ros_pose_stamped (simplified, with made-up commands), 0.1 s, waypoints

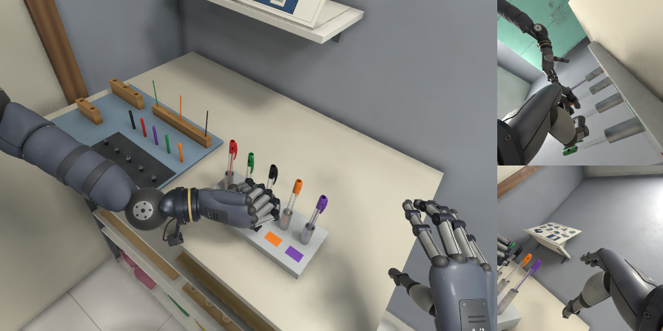R 541 -253 180, 67 60 -43, 32 29 90, 96, tips 15 -12 123, 21 106 124, 4 106 125, -13 107 122, -28 104 102. L 540 -23 113, 99 -13 -1, 13 99 -8, 7, tips 18 -31 106, 18 -63 108, 6 -44 74, -10 -40 66, -21 -39 60. Base. Camera 214 -182 553, 58 38 -72, 61 -79 8
right_pose: {position: {x: 0.5413, y: -0.2534, z: 0.1797}, orientation: {x: 0.344, y: 0.772, z: 0.488, w: 0.218}}
right_gripper: {position: 0.0960}
right_thumb: {thumb_x: 0.0150, thumb_y: -0.0121, thumb_z: 0.1231}
right_index: {index_x: 0.0211, index_y: 0.1057, index_z: 0.1242}
right_middle: {middle_x: 0.0040, middle_y: 0.1064, middle_z: 0.1253}
right_ring: {ring_x: -0.0125, ring_y: 0.1067, ring_z: 0.1216}
right_little: {little_x: -0.0282, little_y: 0.1044, little_z: 0.1022}
left_pose: {position: {x: 0.5404, y: -0.0225, z: 0.1132}, orientation: {x: 0.016, y: 0.709, z: -0.075, w: 0.701}}
left_gripper: {position: 0.0073}
left_thumb: {thumb_x: 0.0177, thumb_y: -0.0310, thumb_z: 0.1061}
left_index: {index_x: 0.0180, index_y: -0.0629, index_z: 0.1076}
left_middle: {middle_x: 0.0058, middle_y: -0.0437, middle_z: 0.0737}
left_ring: {ring_x: -0.0101, ring_y: -0.0401, ring_z: 0.0660}
left_little: {little_x: -0.0211, little_y: -0.0395, little_z: 0.0597}
base: {forward: 0.0000, left: 0.0000, turn_left: 0.000}

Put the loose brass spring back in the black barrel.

right_pose: {position: {x: 0.5410, y: -0.2536, z: 0.1808}, orientation: {x: 0.344, y: 0.773, z: 0.486, w: 0.219}}
right_thumb: {thumb_x: 0.0149, thumb_y: -0.0120, thumb_z: 0.1231}
right_index: {index_x: 0.0211, index_y: 0.1056, index_z: 0.1243}
right_middle: {middle_x: 0.0039, middle_y: 0.1063, middle_z: 0.1253}
right_ring: {ring_x: -0.0126, ring_y: 0.1067, ring_z: 0.1216}
right_little: {little_x: -0.0282, little_y: 0.1043, little_z: 0.1022}
left_pose: {position: {x: 0.5128, y: -0.0189, z: 0.1610}, orientation: {x: 0.017, y: 0.713, z: -0.073, w: 0.697}}
left_gripper: {position: 0.0078}
left_thumb: {thumb_x: 0.0171, thumb_y: -0.0310, thumb_z: 0.1061}
left_index: {index_x: 0.0179, index_y: -0.0625, index_z: 0.1083}
left_middle: {middle_x: 0.0057, middle_y: -0.0436, middle_z: 0.0730}
left_ring: {ring_x: -0.0102, ring_y: -0.0402, ring_z: 0.0652}
left_little: {little_x: -0.0217, little_y: -0.0395, little_z: 0.0592}
base: {forward: -0.0002, left: 0.0000, turn_left: 0.000}
